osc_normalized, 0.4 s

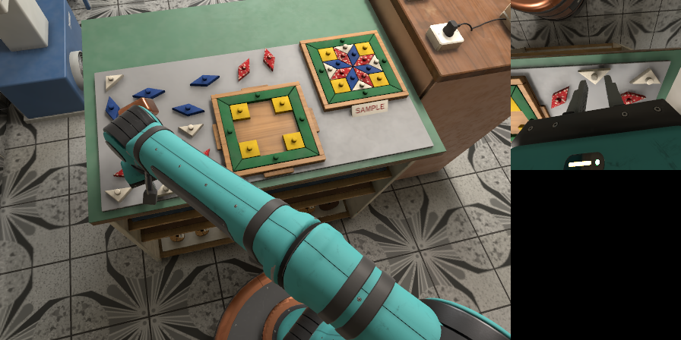R 484 303 63, 0 0 -100, -18 98 0, 31. Base. Camera 147 191 815, 39 -14 -91, -22 -97 5

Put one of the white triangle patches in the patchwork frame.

[0.001, -0.012, -0.083, 0.000, 0.000, 0.000, 0.43, 0.000, 0.000, 0.000]
